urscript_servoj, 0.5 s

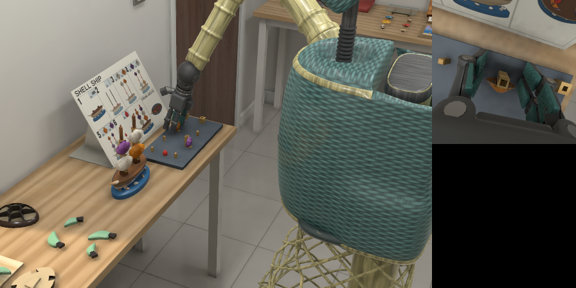R joints 130 28 11 114 88 21 71, 719 -305 42, 27 1 -96, 1 -100 0, 59. Torso joints 610. Base. Camera -231 1483 1134, 34 -79 -50, -91 -41 2
servoj([2.2744, 0.4885, 0.1941, 1.9905, 1.5325, 0.3702, 1.2328])
rq_move(121)
set_torso([0.610])
set_base([0.000, 0.000, 0.0000])

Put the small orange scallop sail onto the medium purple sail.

servoj([2.2740, 0.4882, 0.1951, 1.9904, 1.5306, 0.3700, 1.2353])
rq_move(175)
set_base([0.000, 0.000, -0.0002])
